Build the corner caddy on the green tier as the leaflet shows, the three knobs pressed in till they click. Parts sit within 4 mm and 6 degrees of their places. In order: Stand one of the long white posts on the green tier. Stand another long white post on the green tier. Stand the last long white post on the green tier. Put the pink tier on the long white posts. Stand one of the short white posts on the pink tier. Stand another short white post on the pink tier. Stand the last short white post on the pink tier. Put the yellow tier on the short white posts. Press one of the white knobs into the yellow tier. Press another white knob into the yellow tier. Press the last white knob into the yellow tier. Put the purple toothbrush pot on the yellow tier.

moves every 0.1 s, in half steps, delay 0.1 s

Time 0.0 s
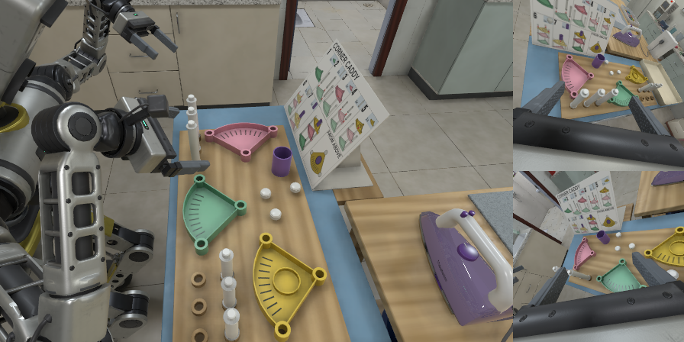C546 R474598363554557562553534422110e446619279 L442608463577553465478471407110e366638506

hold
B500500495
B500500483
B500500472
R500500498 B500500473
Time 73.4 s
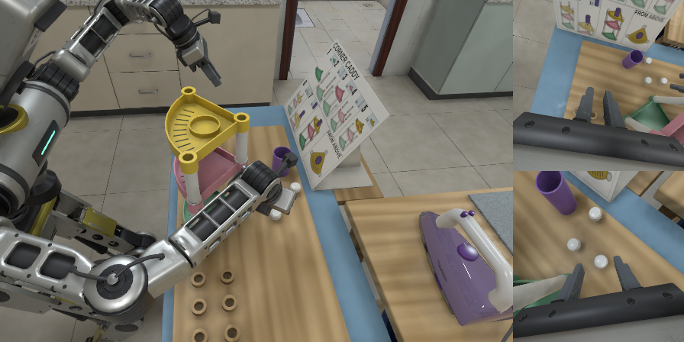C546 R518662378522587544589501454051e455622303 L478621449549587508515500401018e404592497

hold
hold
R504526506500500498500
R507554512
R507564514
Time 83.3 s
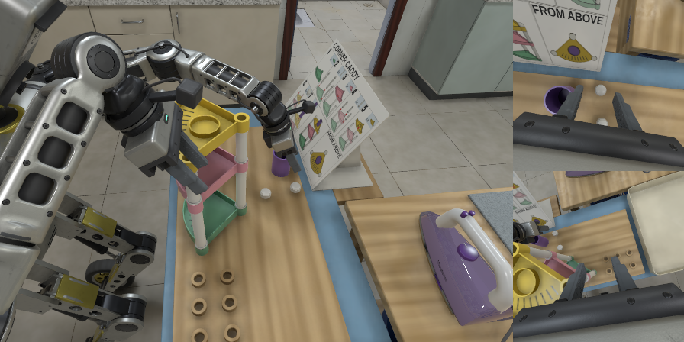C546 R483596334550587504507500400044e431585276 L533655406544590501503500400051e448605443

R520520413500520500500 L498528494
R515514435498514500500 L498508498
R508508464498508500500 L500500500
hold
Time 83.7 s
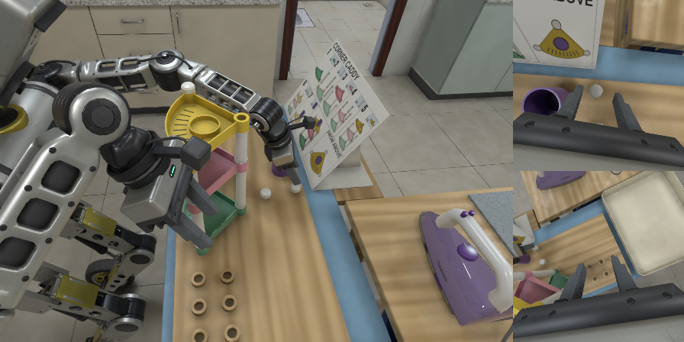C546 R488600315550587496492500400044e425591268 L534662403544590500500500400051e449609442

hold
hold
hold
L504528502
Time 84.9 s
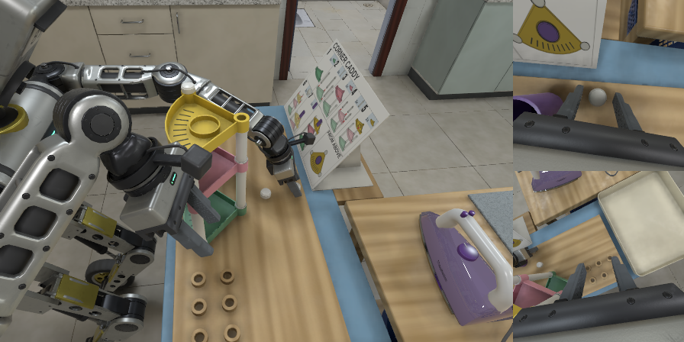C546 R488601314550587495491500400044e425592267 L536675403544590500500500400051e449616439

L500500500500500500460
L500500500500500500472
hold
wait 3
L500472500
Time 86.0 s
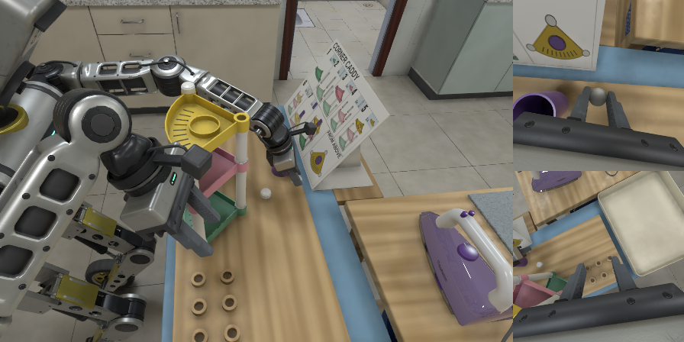C546 R488601314550587495491500400044e425592267 L535664403545590500499500400028e449611441

L470398505500508502500
L468398503500510502500
L466400502500510502500
L464400500500510500500
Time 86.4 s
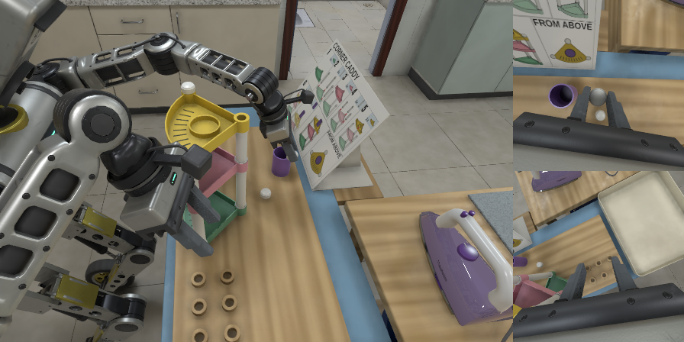C546 R488601314550587495491500400044e425592267 L529642404544590497494500400028e446599447

L462400496500510500500
L462400492500510500500
L461402488500512502500
L459404484500512502500
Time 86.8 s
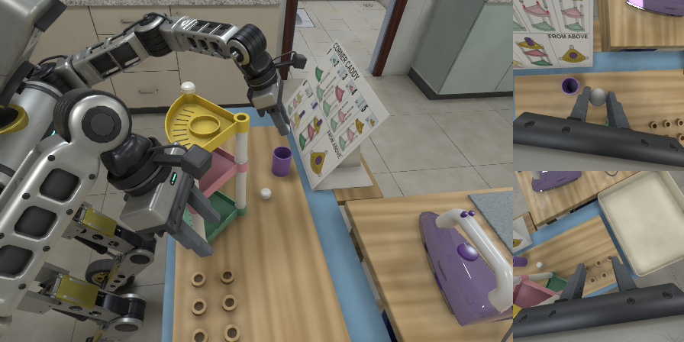C546 R488601314550587495491500400044e425592267 L521621404544590494486500401028e442589450

L455406478500514500500
L451410468500514500500
L450418460500514500500
L448434446500516500500
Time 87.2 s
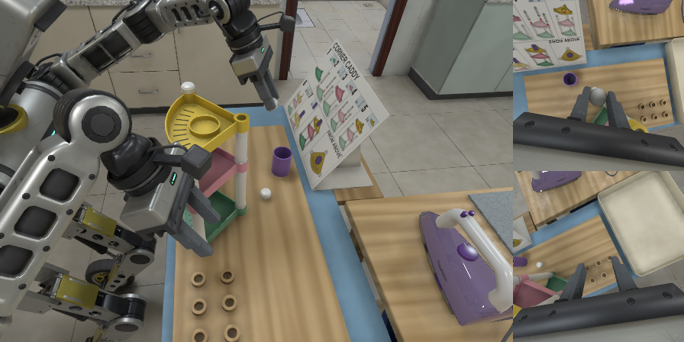C546 R488601314550587495491500400044e425592267 L511601399543590489477500403028e437580448

L449450436500516500500
L447468425500518502500
L446480415500518502500e488478461
L442486409500520500500
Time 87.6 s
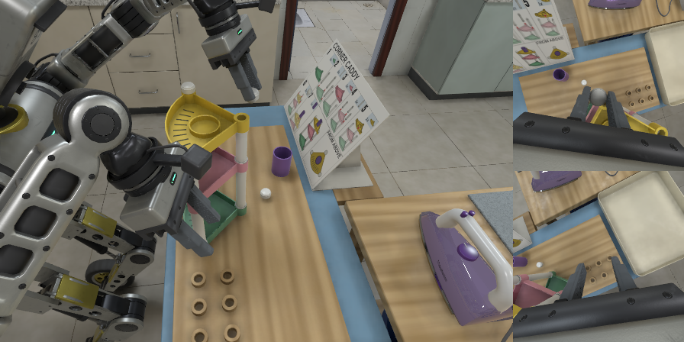C546 R488601314550587495491500400044e425592267 L500589386541590484465500406028e435574441

L438488409500522500500
L434496413498524500500
L434504417498524500500
L437514427500524500500
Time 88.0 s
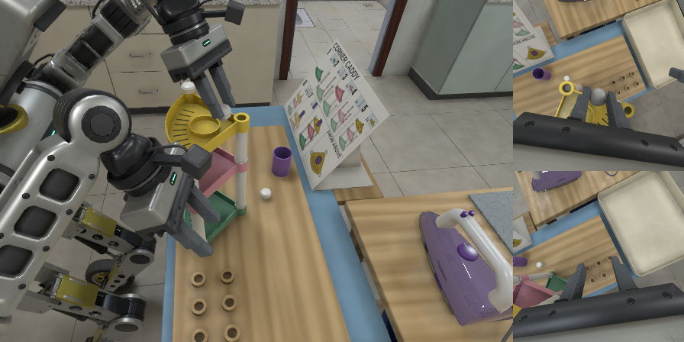C546 R488601314550587495491500400044e425592267 L487587367538590478451500413028e432571433

L445524441500522502500
L462534462500516502500
L479534479
L492522492498504500500
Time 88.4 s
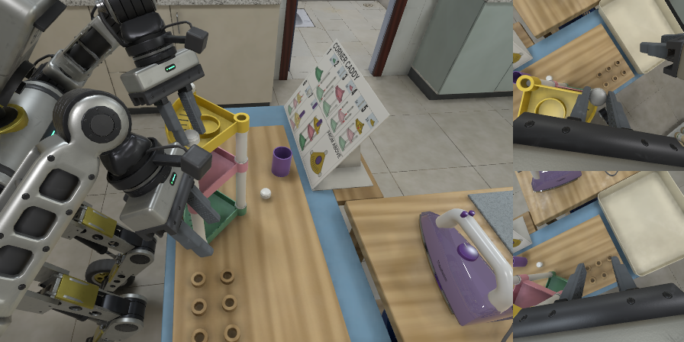C546 R488601314550587495491500400044e425592267 L476592354534590473438500421028e433571430

hold
L500502502500500500500
hold
hold
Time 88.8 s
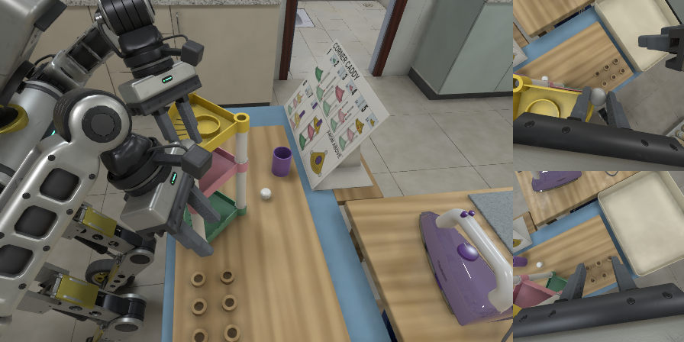C546 R488601314550587495491500400044e425592267 L475595353534590472437499422028e434572431

hold
L498502500
L496504500500500498500
L498506500
L500506502
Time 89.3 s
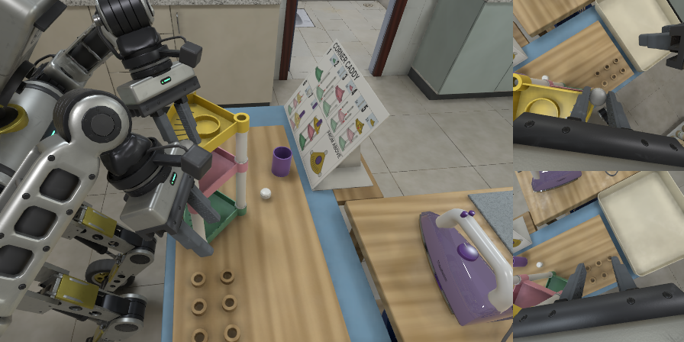C546 R488601314550587495491500400044e425592267 L474595353534590472437500422028e434572432

L500512502
L500518500
L500520500
L500520498
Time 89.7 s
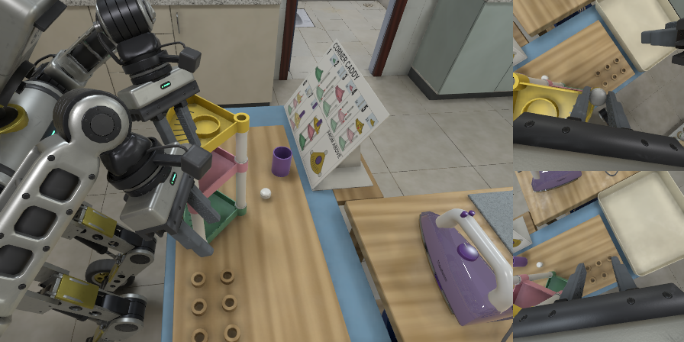C546 R488601314550587495491500400044e425592267 L474598353535590472437500422028e434573433

L502520498
L502528498
L502528498
hold
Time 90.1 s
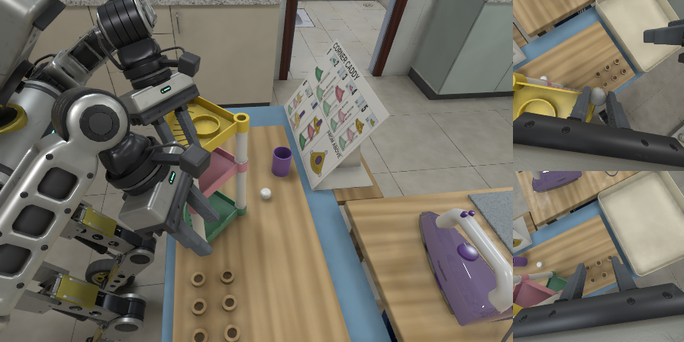C546 R488600314550587495491500400044e425592267 L474599353536589471437500422028e435573434

L502516498
L500506500
L500498500
L500492500
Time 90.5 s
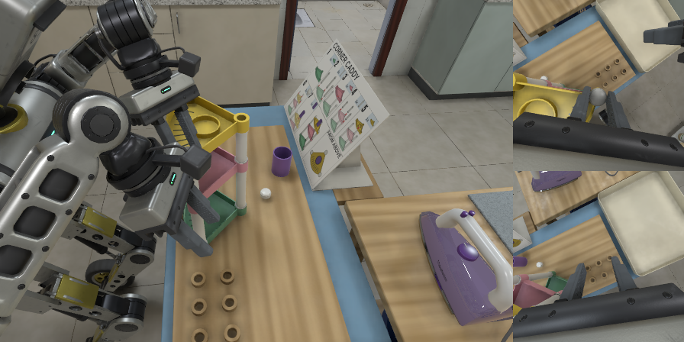C546 R488601314550587495491500400044e425592267 L474599353535589472437500422028e435573434

L498490498
hold
L500498500
hold
